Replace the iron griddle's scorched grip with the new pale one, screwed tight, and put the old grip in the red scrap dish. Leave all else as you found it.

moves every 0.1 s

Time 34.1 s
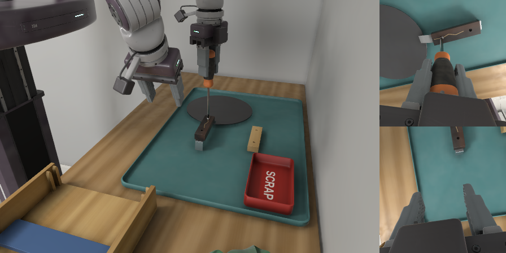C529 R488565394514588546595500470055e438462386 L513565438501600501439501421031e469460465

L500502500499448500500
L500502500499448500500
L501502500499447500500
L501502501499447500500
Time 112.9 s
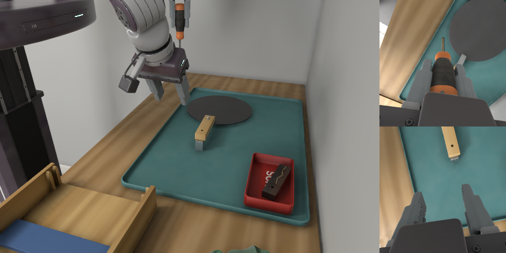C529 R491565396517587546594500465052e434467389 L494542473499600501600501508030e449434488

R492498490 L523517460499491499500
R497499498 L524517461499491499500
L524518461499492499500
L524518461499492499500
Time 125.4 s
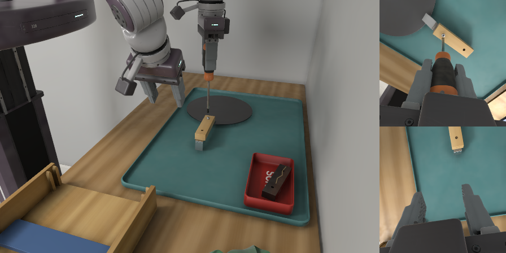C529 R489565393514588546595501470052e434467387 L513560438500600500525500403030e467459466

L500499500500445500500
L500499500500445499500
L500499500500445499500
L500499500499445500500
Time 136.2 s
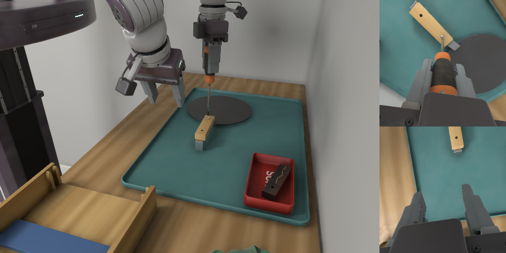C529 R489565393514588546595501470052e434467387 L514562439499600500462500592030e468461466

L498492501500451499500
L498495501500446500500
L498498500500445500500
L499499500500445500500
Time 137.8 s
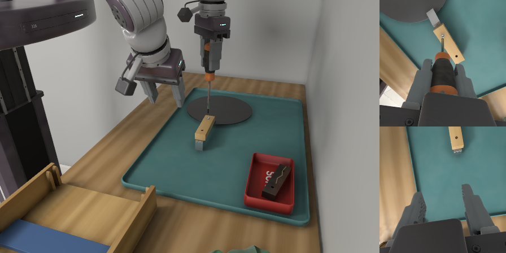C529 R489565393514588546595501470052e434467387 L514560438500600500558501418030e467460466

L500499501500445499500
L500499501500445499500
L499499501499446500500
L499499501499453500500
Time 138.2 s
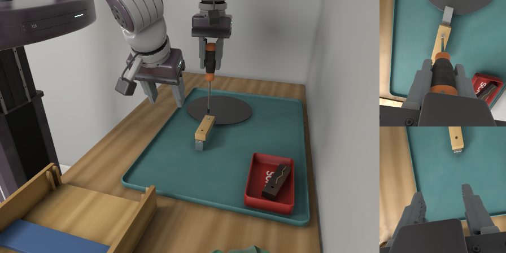C529 R489565393514588546595501470052e434467387 L514560438500600500599500487030e467460466

L500499501500462500500
L500499501500478500500
L499499501
hold
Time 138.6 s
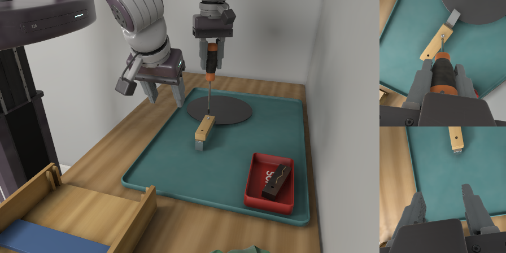C529 R489565393514588546595501470052e434467387 L514560438500600500599500514030e467460467

L498499501500500500500
hold
L499499501
L499503502500501500500
L499508502500502500500
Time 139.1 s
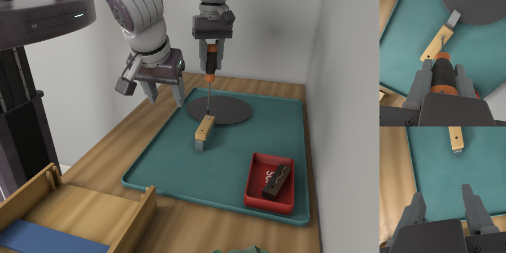C529 R489565393514588546595501470052e434467387 L514562439499600500599501513030e468461467

L499510502
L499508501500502499500
L499505501500508499500
L498503501500517500500
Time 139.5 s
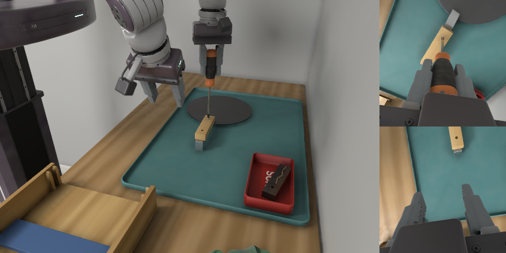C529 R489565393514588546595501470052e434467387 L514565439500600500600500504030e468463466

L498502501500530500500
L499502500501542500500
L499502500501550500500
L498502501500554500500
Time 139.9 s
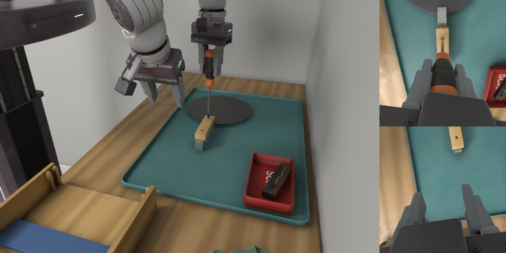C529 R489565393514588546595501470052e434467387 L514565438500600500581500442030e468463466

L498502501500555500500
L498502501500556500500
L498502501500556500500
L498502501500556500500
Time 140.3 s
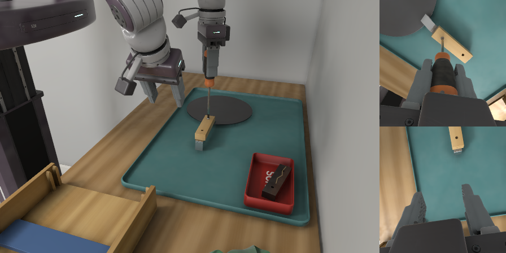C529 R489565393514588546595501470052e434467387 L514565438500600500510500401030e468463466

L498502501500556500500
L498502501500555500500
L498503502500556500500
L498503502500556500500
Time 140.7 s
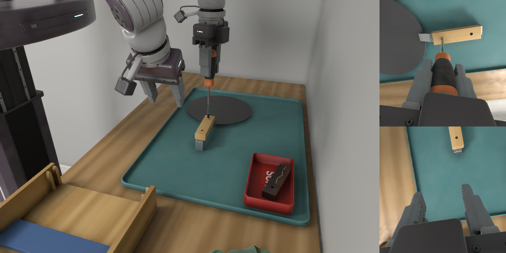C529 R489565393514588546595501470052e434467387 L513565438500600499432500426030e468463466

L498503502500556500500
L498503502501556500500
L499503502501555500500
L499503502500555500500
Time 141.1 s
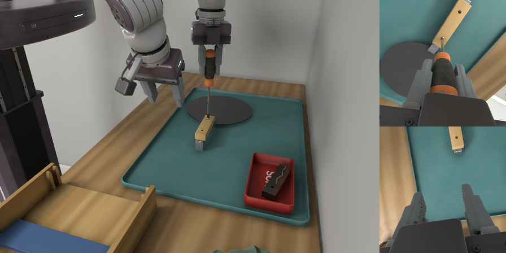C529 R489565393514588546595501470052e434467387 L513565439499600500400499502030e468463466

L499503502500556500500
L499503502500556499500
L499503502500555499500
L499503501500555500500
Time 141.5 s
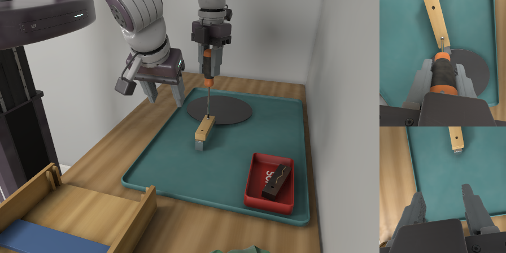C529 R489565393514588546595501470052e434467387 L514565439500600500435500576030e468463466

L499503501500556500500
L499503501500554499500
L499503501500545499500
L499502501500533500500
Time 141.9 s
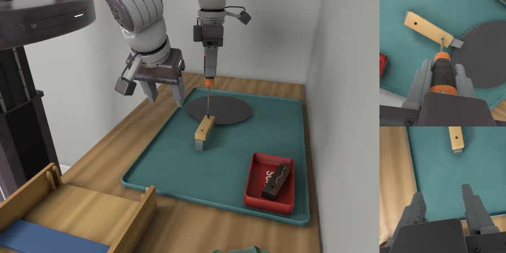C529 R489565393514588546595501470052e434467387 L514565439500600500496500600030e468463466

L499499501500514500500
L499496501500496500500
L498492501500485500500
L498490501500476500500
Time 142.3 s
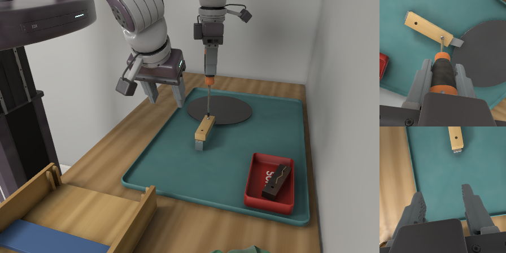C529 R489565393514588546595501470052e434467387 L514563439500600500493500600030e468462467

L498490501500463500500
L498492501500451500500
L499495500500446500500
L499498500500445500500
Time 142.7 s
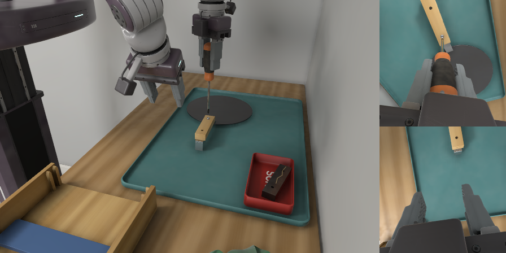C529 R489565393514588546595501470052e434467387 L514560439500600500427500569030e467460467

L499499500500445500500
L498499500500445500500
L498498500500445500500
L499499500500445500500
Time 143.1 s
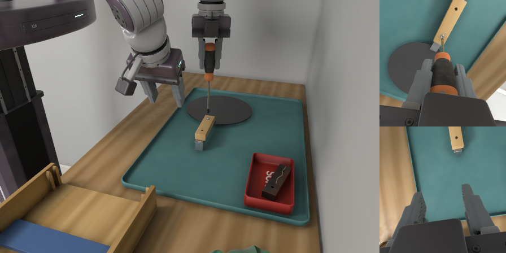C529 R489565393514588546595501470052e434467387 L513560439500600500400500501030e467460467

L499499500500445500500
L499499500500445500500
L499499500499445500500
L500499500499445500500
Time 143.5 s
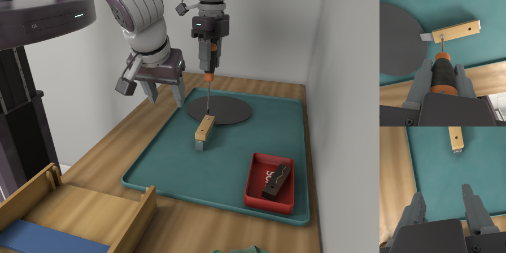C529 R489565393514588546595501470052e434467387 L513561438500600500441500420030e467460467

L500499501500445500500
L500499501500445500500
L499499500500445500500
L499499501500444500500
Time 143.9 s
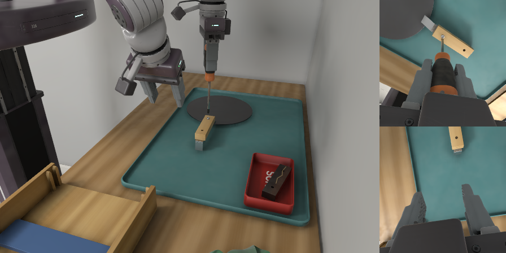C529 R489565393514588546595501470052e434467387 L514561438500600500521500402030e467460466

L500499501500445500500
L500499501500445500500
L499499501500445500500
L499499501500446499500
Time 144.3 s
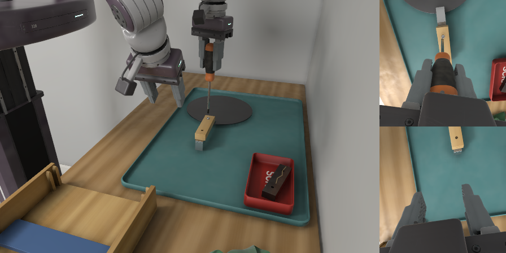C529 R489565393514588546595501470052e434467387 L514561438500600500587500451030e467460466

L499498501500453499500
L499498501500463500500
L499499502500478500500
hold
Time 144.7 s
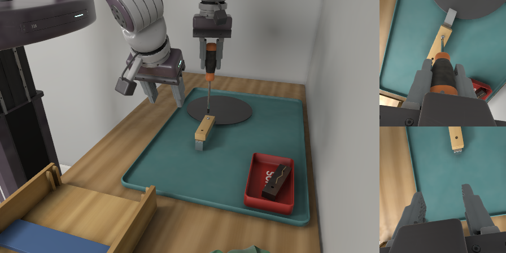C529 R489565393514588546595501470052e434467387 L514560439500600500600500495030e467460467

L499499501
hold
L499500500
L499504500
L499508501
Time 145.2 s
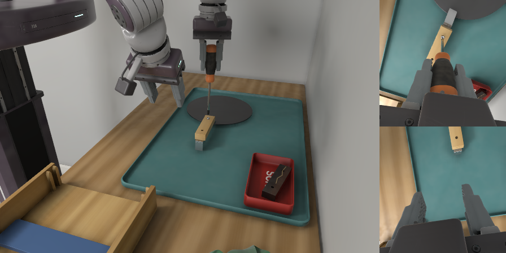C529 R489565393514588546595501470052e434467387 L514562438500600501600500495030e468461466

L500509501
L500508501499502500500
L499506501499508500500
L499502500500517500500
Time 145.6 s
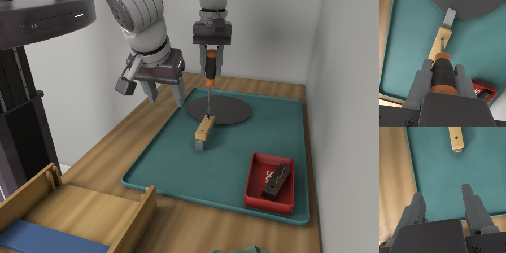C529 R489565393514588546595501470052e434467387 L514565439500600500599500489030e469463466

L498503500500530499500
L498503500500542500500
L499503500500550500500
L499503500500554500500
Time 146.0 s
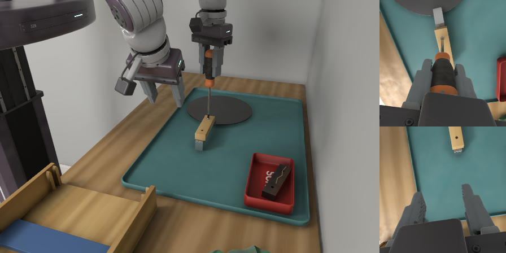C529 R489565393514588546595501470052e434467387 L514565438500600500570500428030e469463466

L498503500500555500500
L498503500500556500500
L498503501500556500500
L498503501499556500500
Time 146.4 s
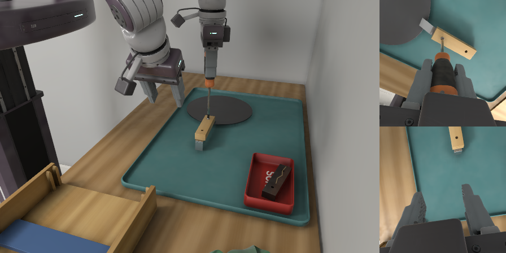C529 R489565393514588546595501470052e434467387 L514565438500600500492500400030e468463465

L498503501499556500500
L498503501500556500500
L498503501500556500500
L498503501500556500500
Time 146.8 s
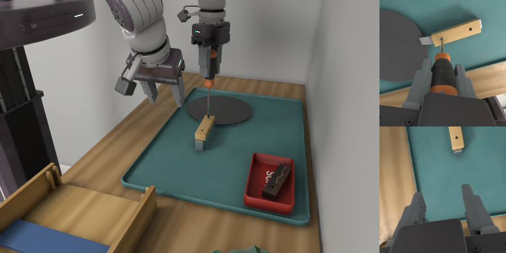C529 R489565393514588546595501470052e434467387 L514565438500600500420500439030e468463466

L498503502500556500500
L498503502500557500500
L498503502500557500500
L498503502500555500500
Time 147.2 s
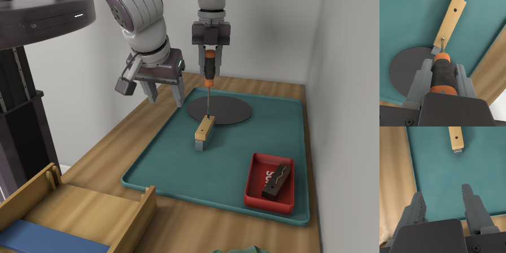C529 R489565393514588546595501470052e434467387 L514565438500600500402500518030e468463466

L498503502500542500500
L498503502500529500500
L499499501500493500500
hold
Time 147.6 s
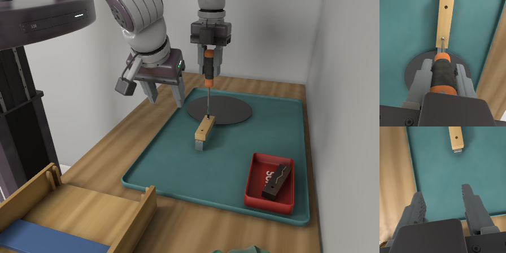C529 R489565393514588546595501470052e434467387 L514565438500600500406500533030e468463466

hold
hold
hold
L499498500
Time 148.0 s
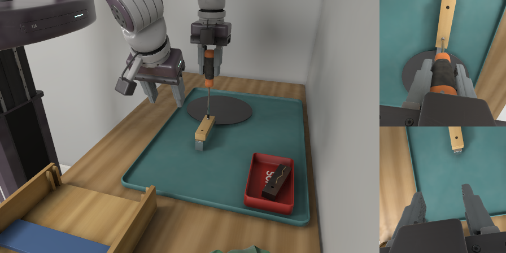C529 R489565393514588546595501470052e434467387 L514565438500600500405500533030e468463466

L499496500
L499494501
L499493501
L499493501
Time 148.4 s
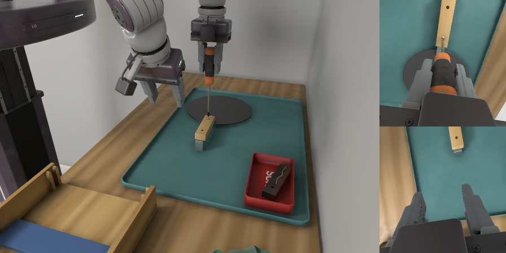C529 R489565393514588546595501470052e434467387 L514563438500600500405500533030e468462466

L499493501
L499494501
L499494501
L499493500
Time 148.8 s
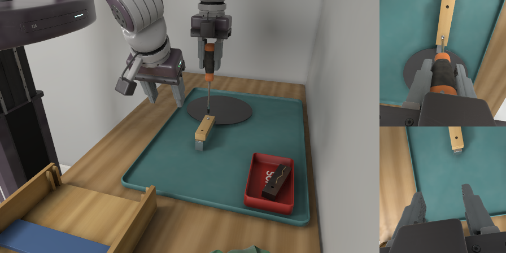C529 R489565393514588546595501470052e434467387 L514560438500600500405500533030e467460467

L499493500
hold
L499498501
hold
hold
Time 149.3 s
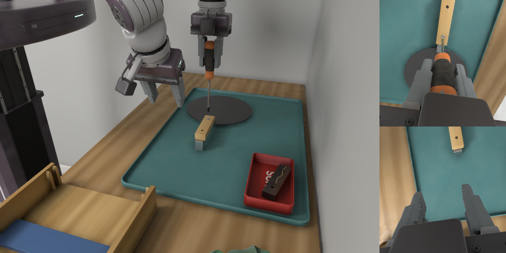C529 R489565393514588546595501470052e434467387 L514559438500600500405500533030e467459467

R497498502502507504500e503496498 L495497502497495501500e501502500
R495497504504516508500 L489494502494488502500e496492508
R492497507506526513500e501498499 L482492502491481504500e495486510
R490496509508533518500 L477492500489475506500
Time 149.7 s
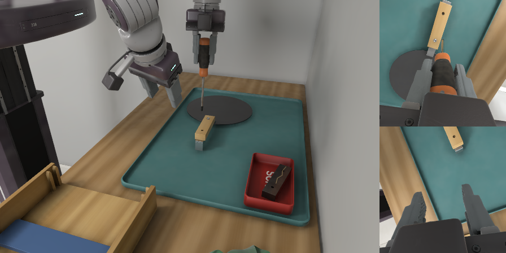C529 R487564395515586548581518444052e434465387 L508557439497599489401498511030e465455470

R488496509510537521500 L474496496488471508500
R489495509511539522500 L472501492488470511500
R489495509511540524500 L472504488487470513500
R489495509511539524500 L472505486488470514500
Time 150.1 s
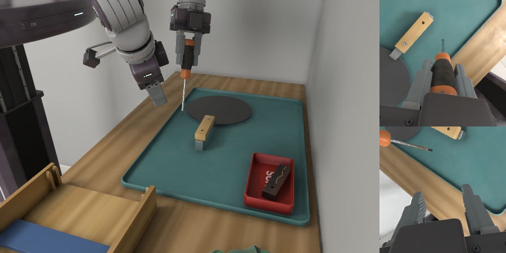C529 R483562399516583553533546417052e433461387 L498558435491595471405482473030e462452474

R489495509511538525500 L471506486488470516500
R489495509512537525500 L471506487488471518500
R488495509512537526500 L472506487489473519500
R488495509512537527500 L471506487490474520500
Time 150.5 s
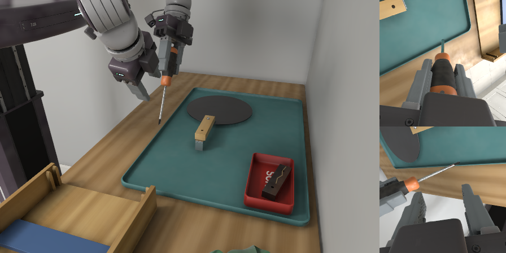C529 R478560403518579559456560433052e432458386 L484561429483584448438450439030e461454475

R489495509512537527500 L472505487490475521500
R489495509512536527500 L474504488491478521500
R489495509512535528500 L480503491493484517500
R489495509513535529500 L486502494495489512500
